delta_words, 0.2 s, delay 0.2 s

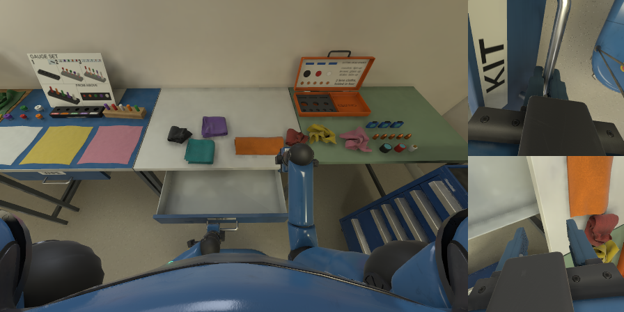R 208 659 407, 0 90 43, -1 -43 90, 59. L -83 874 174, 1 89 45, 1 45 -89, 12. Base. Head 0 56. Camera 1569, 0 83 56, 100 0 0

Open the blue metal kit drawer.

R near 1 L left 2 near 11 tipnear 4 cw 1 tipleft 1 close 3 B500500500 E500500
